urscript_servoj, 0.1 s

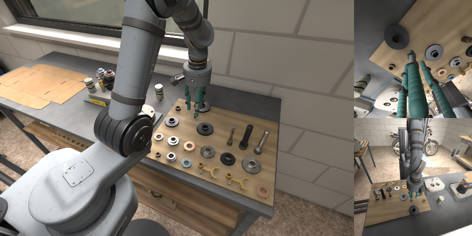R joints 16 -6 25 111 -14 52 -23, 545 -95 66, -1 0 -100, 0 -100 0, 43. Torso joints 721. Base. Camera 25 -278 557, 63 33 -70, 43 -90 -4
servoj([0.2706, -0.1125, 0.4379, 1.9346, -0.2372, 0.9074, -0.3953])
rq_move(170)
set_torso([0.721])
set_base([0.000, 0.000, 0.0000])

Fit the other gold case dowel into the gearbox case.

servoj([0.2685, -0.1103, 0.4631, 1.9631, -0.2183, 0.8413, -0.3771])
rq_move(211)
